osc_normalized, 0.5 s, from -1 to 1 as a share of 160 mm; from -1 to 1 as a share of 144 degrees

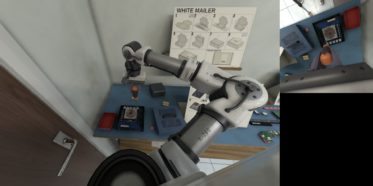R 628 -106 250, 0 -1 -100, 42 91 -1, 31. Base. Head -16 45. Camera 248 -23 621, 68 -20 -71, -28 -96 0

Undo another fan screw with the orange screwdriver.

[0.014, 0.002, -0.001, -0.001, -0.003, -0.396, 0.61, 0.000, 0.000, 0.000, 0.000, 0.000]
